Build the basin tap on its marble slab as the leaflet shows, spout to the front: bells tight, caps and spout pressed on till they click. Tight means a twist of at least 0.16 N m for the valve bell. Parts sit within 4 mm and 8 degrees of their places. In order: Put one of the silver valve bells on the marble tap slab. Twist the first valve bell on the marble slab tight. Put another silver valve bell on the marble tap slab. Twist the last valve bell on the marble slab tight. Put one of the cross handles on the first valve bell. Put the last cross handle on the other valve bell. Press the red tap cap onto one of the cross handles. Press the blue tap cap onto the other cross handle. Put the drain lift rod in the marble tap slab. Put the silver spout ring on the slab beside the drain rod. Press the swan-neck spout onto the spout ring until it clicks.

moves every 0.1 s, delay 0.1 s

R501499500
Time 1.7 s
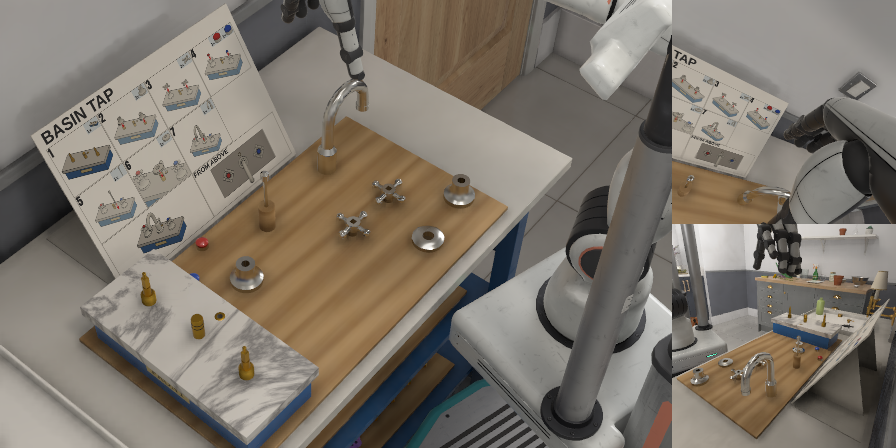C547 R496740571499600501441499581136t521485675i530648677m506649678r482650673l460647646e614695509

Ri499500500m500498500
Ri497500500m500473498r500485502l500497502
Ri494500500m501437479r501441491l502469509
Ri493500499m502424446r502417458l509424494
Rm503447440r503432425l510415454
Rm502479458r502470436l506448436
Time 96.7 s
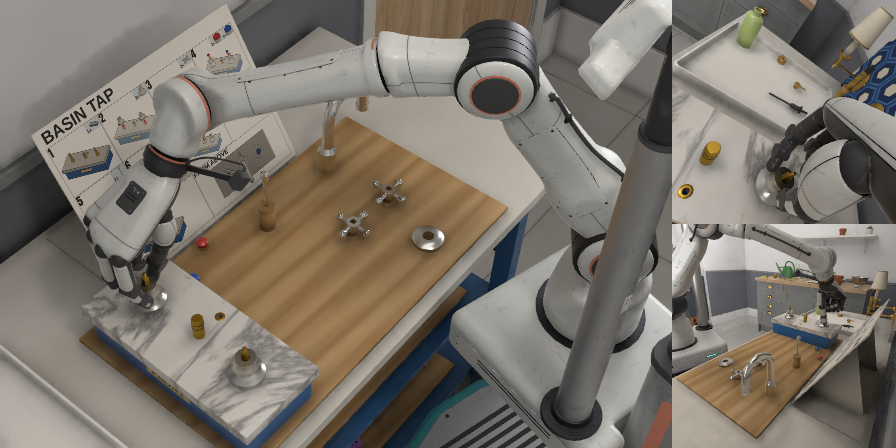C547 R432800501500600500430500429006t504545677i539583678m509563598r486559588l469557580e551711518

Rt513494500i487508501
Rt515495500i486505500
Rt498501500i501499500
Rt502501500i497502500m500499505r500499503l500499502
Rt505500500i496502500m499499507r499500503l501498504
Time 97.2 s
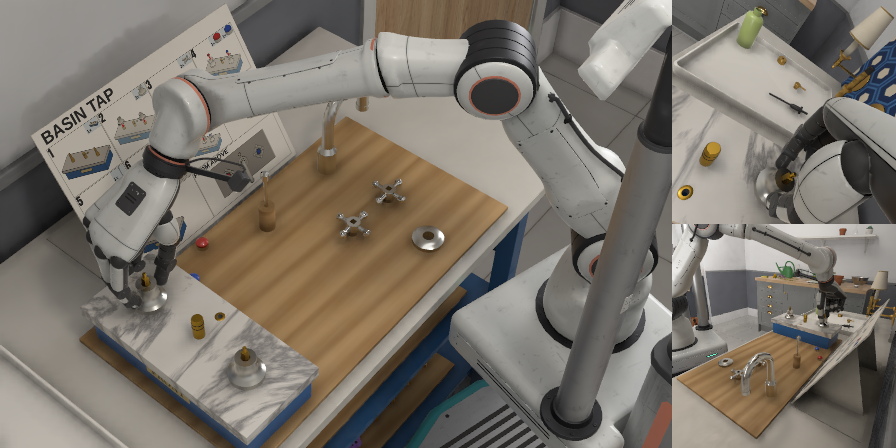C547 R432800500500600500430500428015t514540676i529590678m509563599r486559589l469557580e551711518

Rt508503501i493503500r499499505l501498504
Rt504501500i497497500r500499503
Rt501500500i499496500m500500501l500500501
Ri500494500
Ri500494500
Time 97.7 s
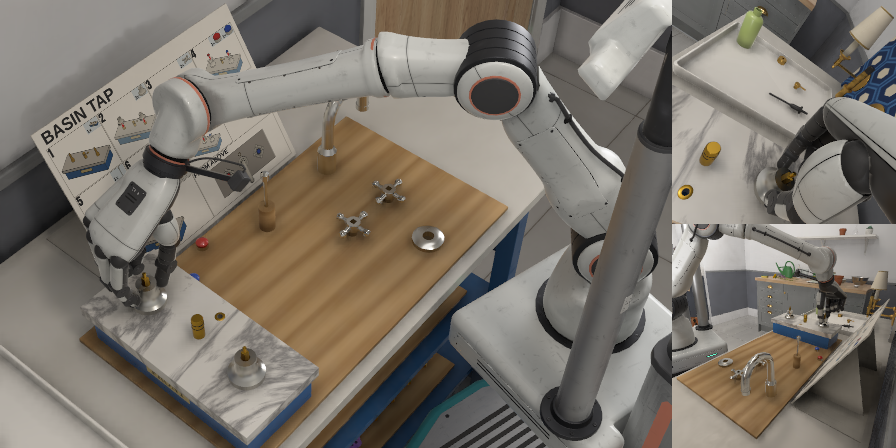C547 R432800500500600500430500428014t521540677i522590678m509562605r486557594l470555584e551711518

Ri500494500
Rt501506499i501494498m500500499r500500499
Rt501513497i502488496m500499495r500500496l501501497
Rt502519495i503483493l501501496
R502499501500506500500t502519495i503481494m500500495r500500496
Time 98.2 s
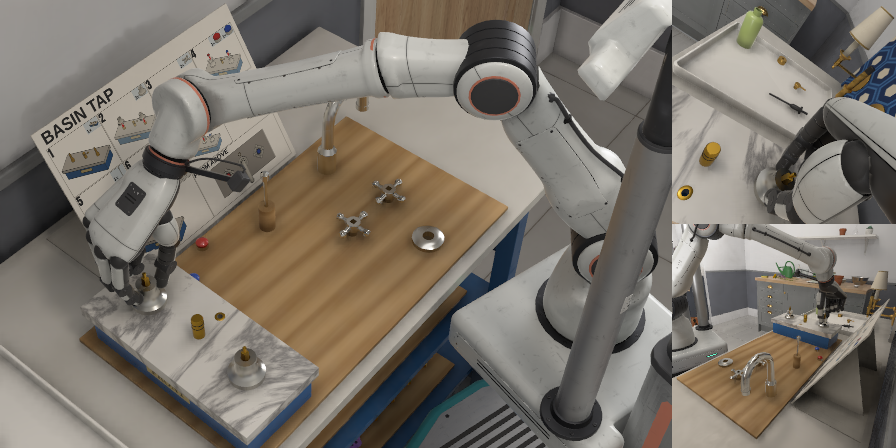C547 R432800500500600500430500428010t522542676i522586678m509562602r486557591l470556582e551711518

R501499501500513500500t502520494i503480493m500500495r500500496l501501496
R501498500500517500500t502522494i503478492r500500496
R501499500500519500500t503524493i504475491m500500496r500501496l501501497
R502499501501519501500t503526492i504473490m500500496r500501496l500501497
R502499501501519501500m500500496r499501496l500501497
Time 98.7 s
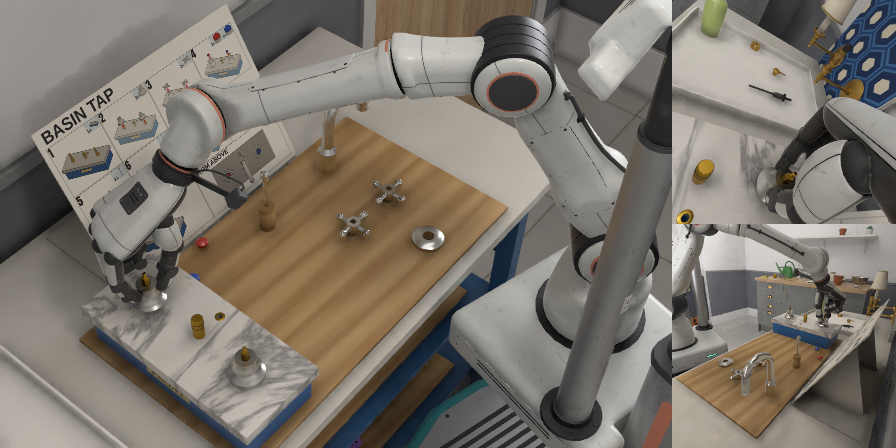C547 R432800500500600499412500453009t521544676i523586678m509562595r486558585l470558577e558707516

R502499501501518500500m500500496r499501496l500501497
R502499501501518500500i504474490m500501496l500501497
R502499501501518500500
R502499501501519500500m500502498r500502498l500501499
R502499501502519500500
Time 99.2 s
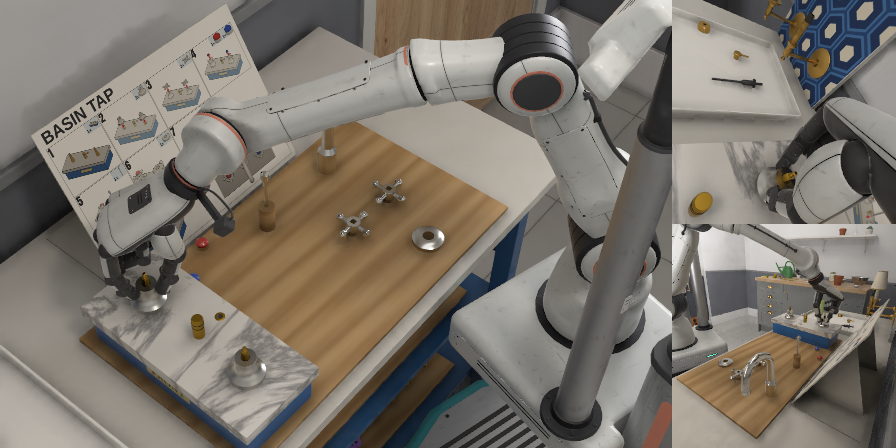C547 R432800500500600498401500486009t521544676i523587678m509563590r486559580l469559573e562704513

R503499501502518500500
R503499501501518499500
R503499501501519499500
R503499501501519499500
R503499501502519499500
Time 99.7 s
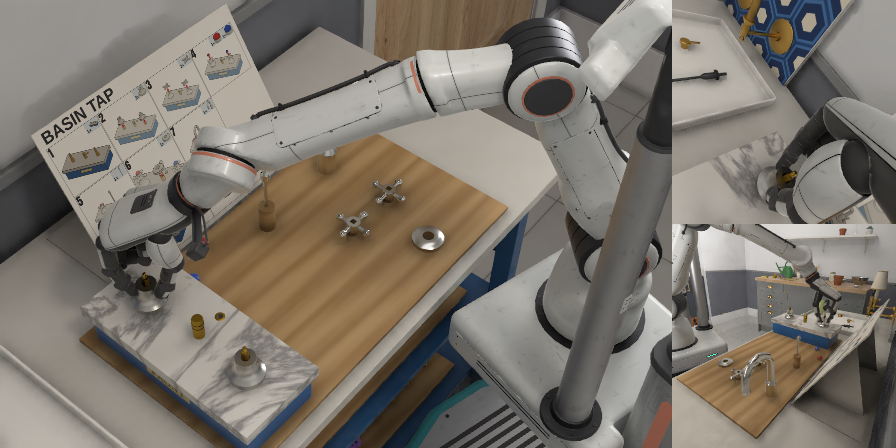C547 R432800500500600498402500520009t521545676i523588678m509564589r486560580l469560572e563704509

R503499501502518499500
R503499501501518499500
R503499502501519499500
R503499502501519499500
R504499501502519499500
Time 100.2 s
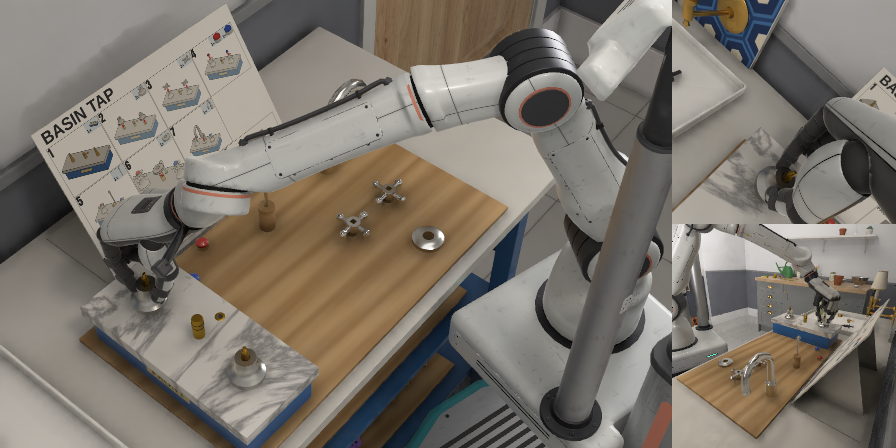C547 R431800500499600499414500552009t522545676i523588678m509564589r486560580l469560572e561705506

R504499501501519499500
R504499501501519499500
R504499501501519499500
R504499501501519498500
R504499501501520498500
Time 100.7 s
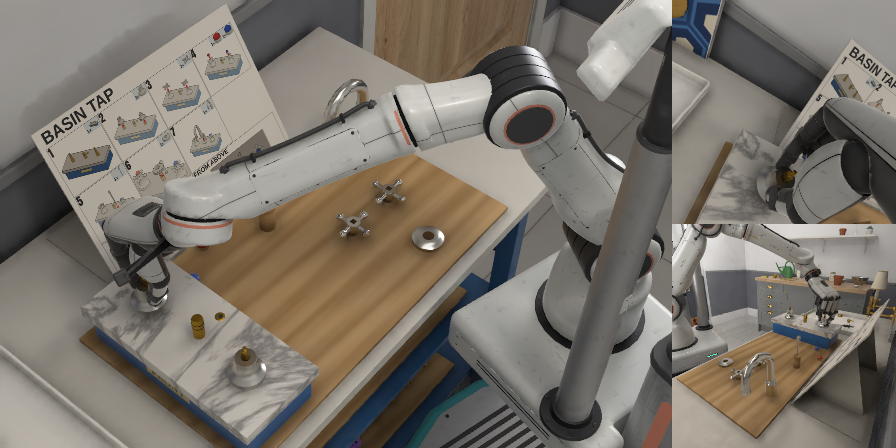C547 R431800500499600499437500578009t521545676i523588678m509564589r486560580l469560572e555709502

R505499501500520499500t504523493r499501499
R505499501500519499500
R505499501500516498500
R502499500500500500500
R502499500
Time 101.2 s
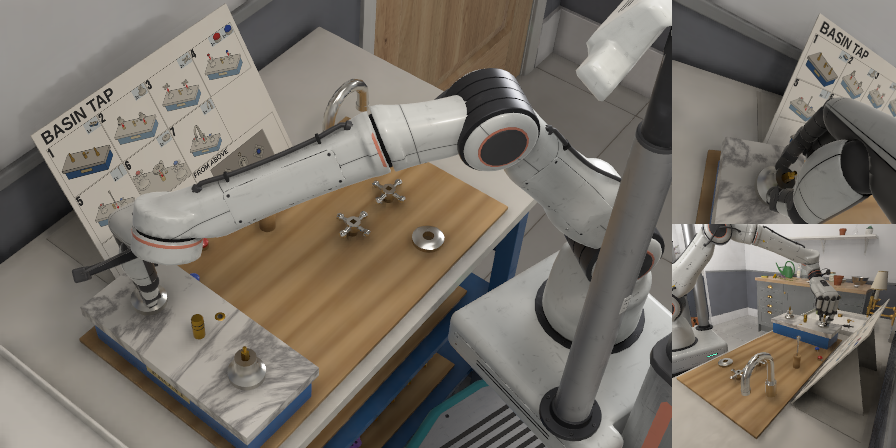C547 R431800501498600499456500590010t519545676i523587678m509564589r485561579l469560572e549713499

Rt507524492i503472490
Ri503473490
hold
hold
R505498500500504499500
R507498500501510498500
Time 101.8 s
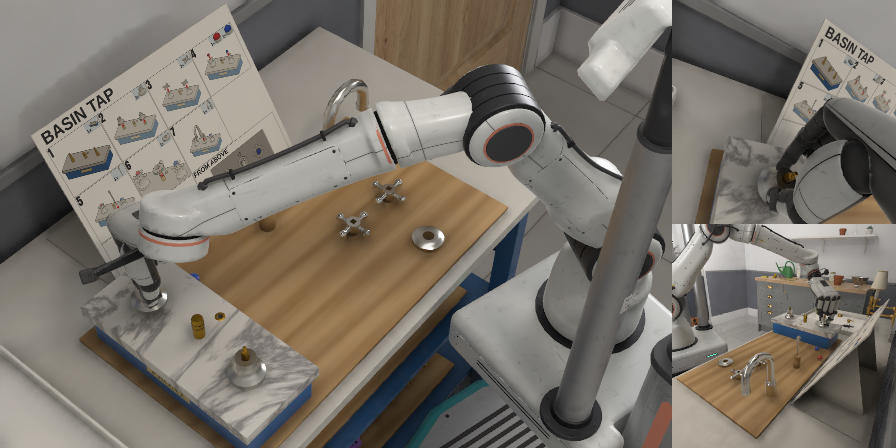C547 R431800501498600499454500589010t520544676i522587678m509564589r485561579l469560572e550713499

R508499500501510497500
R508499500500506498500
hold
hold
R502499500500500500500
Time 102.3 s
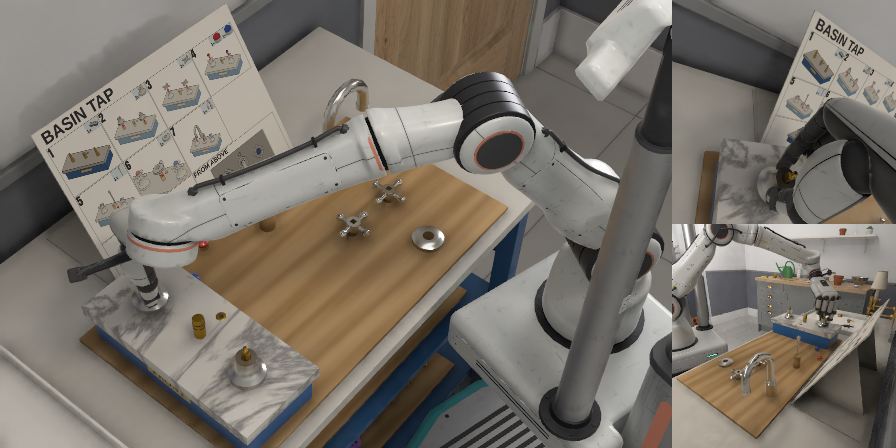C547 R431800501499600500463500593010t521545676i522587678m509564589r485561579l469560572e548715498

hold
hold
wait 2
R501499500500500500500
hold
hold
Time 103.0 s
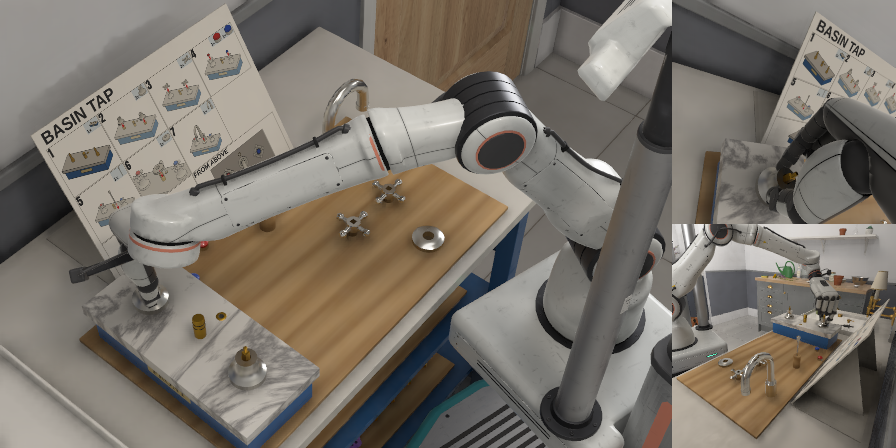C547 R431800501498600500462499592010t520544676i522587678m509564589r485561579l469560572e548715498

Rt508525492
R502499500t505516495i503482494r501500500l499500500
R505498500500501499500t501504499i501496499
R507498499500502498500t500499500i500501500
Rt499498500i499501500
Rt499497500i499500499r499500500l501500500
R503499500t499497500i499499499
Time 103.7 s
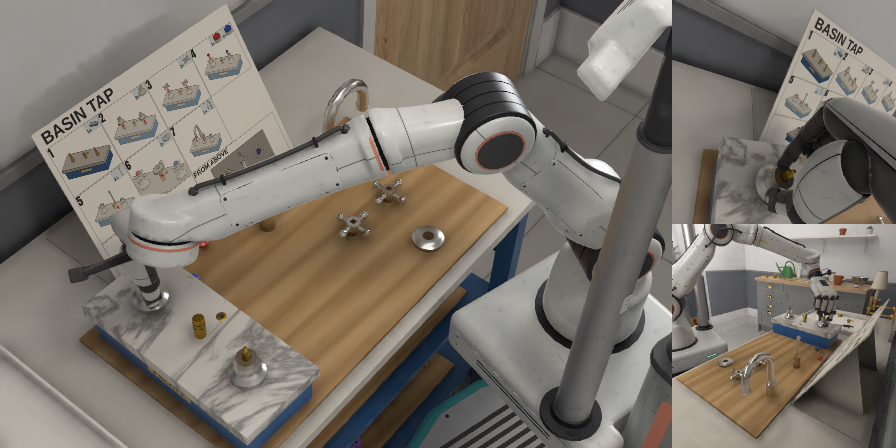C547 R432800501500600500463500593014t521542676i521592679m509564589r486561579l468560572e548715498

Rt500494500i500505499m500500503r499499502l502498503
Ri500506499m500498509r500496505l501499504
R501497500t501496500i500506499m500499506r500498508l501497507
R501490500i500502500m500499509r500499505l501499504
R503483502m500499507r500500503l502497505
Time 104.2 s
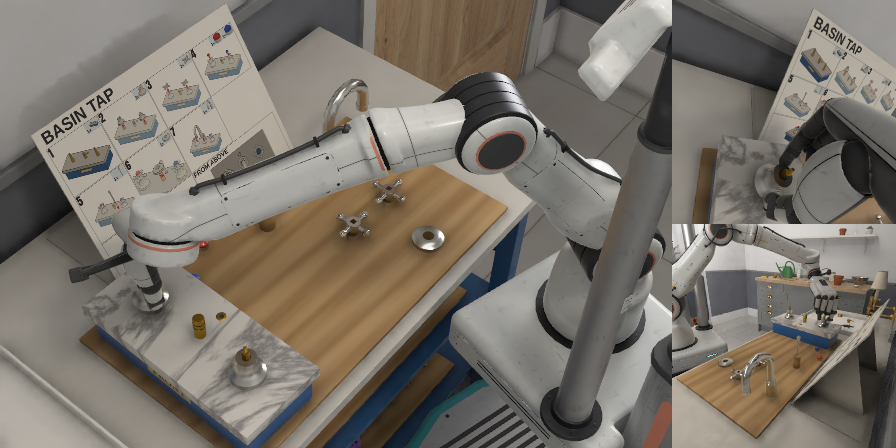C547 R433798501500600500463500593023t521536676i521599677m509563598r486558587l469557579e548715498

R509479506500497500500i500499501m500499507r500500503l501498504
R516480511500493500500
R526487517499488500500m499500502r500500503l500500502
R533497523499485500500i500499500r500500503l500501502
R540503526500482500500r500500503
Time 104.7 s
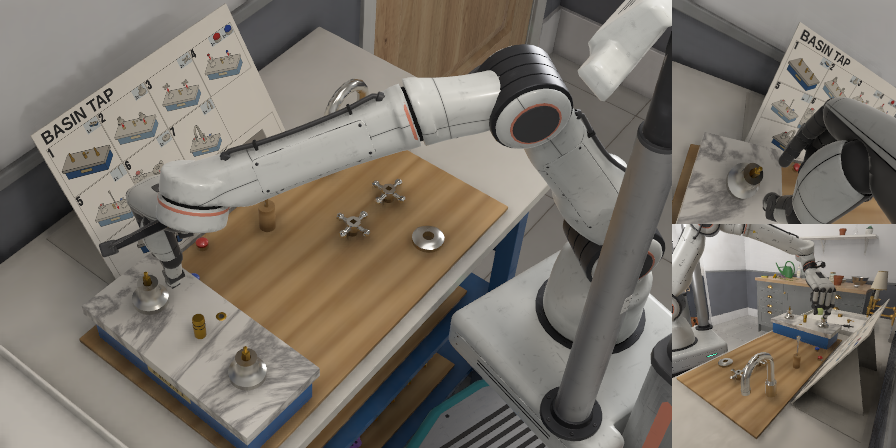C547 R443791508500600500448500586022t521536676i522598678m509561604r486557591l469555584e563704504

R543506528500481500500m500501501
R543507528499481500500
R542508528499480500500r500500501l501500500
R543508528500480500500
R543509528500481500500
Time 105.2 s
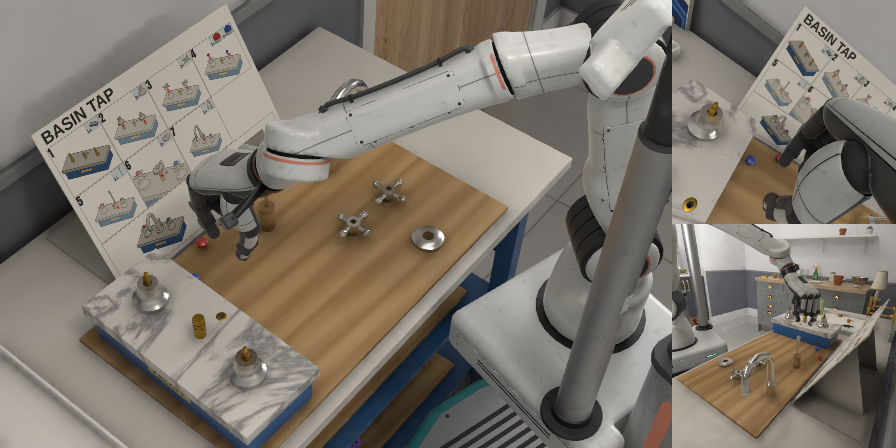C547 R465796523500600500420500560022t521536676i522598678m509562605r486557594l470556585e591695512

R540509527500482500500
R538509526500483500500
R533508522499486500500
R528508519499487499500
R525507517500488499500
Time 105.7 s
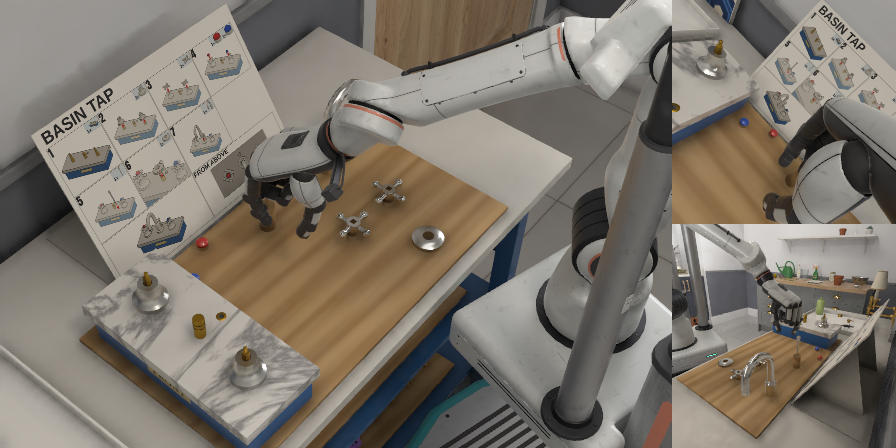C547 R484801535500600500406500533022t521536676i522598678m509562605r486557594l470556585e609695512

R524506516500489500500
R524507515500490500500
R523507515500490499500
R523507516500489499500
R523508516499489500500
